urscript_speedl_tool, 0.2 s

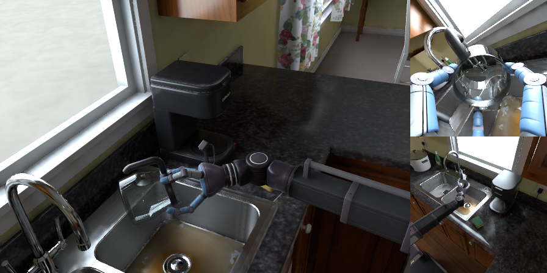R -134 618 713, -98 5 -21, -5 89 44, 91, tips 0 -49 146, 48 31 147, -49 26 147. Camera 1705, -3 55 84, 100 6 0

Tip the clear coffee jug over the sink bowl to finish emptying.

speedl(in_tool([0.053, -0.104, -0.006, 0.05, 0.02, 0.01]), a=5)
rq_move(117)
set_thumb([0.000, 0.000, 0.000])
set_index([0.000, 0.000, 0.000])
set_middle([0.000, 0.000, 0.000])
